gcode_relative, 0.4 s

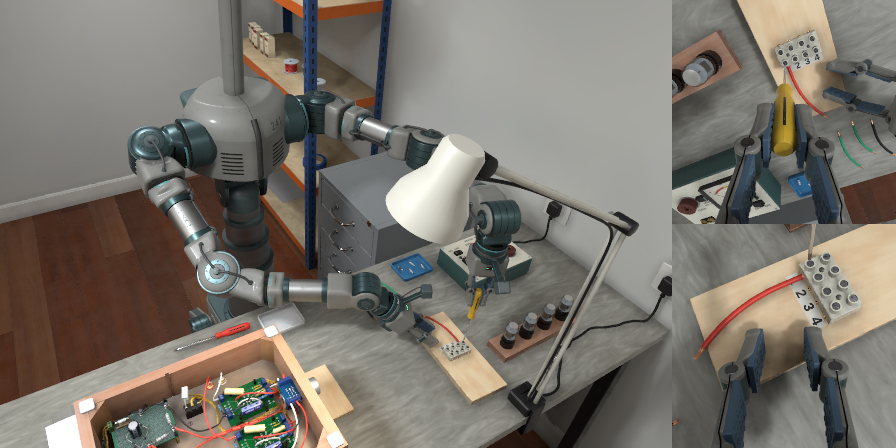R 623 194 35, 37 65 -67, 87 -49 0, 32. L 679 254 176, 0 -1 -100, -52 -86 1, 15. Base. Camera 1165 -449 981, -66 44 -61, 54 84 3

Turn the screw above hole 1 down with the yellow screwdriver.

T1 G91 G1 X0.0 Y0.0 Z0.0 A0.0 B0.0 C0.0 S31.8
T2 G91 G1 X-1.4 Y-2.6 Z-0.8 A-0.1 B0.2 C39.0 S0.0
